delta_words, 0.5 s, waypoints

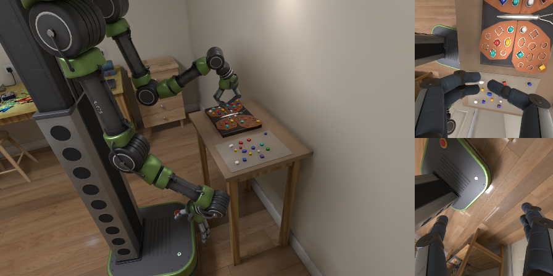R -149 874 607, -30 95 5, 80 28 -53, 126, tips 0 -75 146, 12 74 147, -12 74 147. L 38 556 1039, -14 99 -4, 95 15 28, 10, tips 0 14 128, 12 -13 129, -12 -13 129. Base. Camera 1505, -5 58 81, 100 9 0

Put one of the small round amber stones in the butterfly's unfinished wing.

R right 0 L right 20 down 142 near 126 tipaway 2 ccw 2 tipright 7 open 4t500502502i500498501m500498501 B500500500
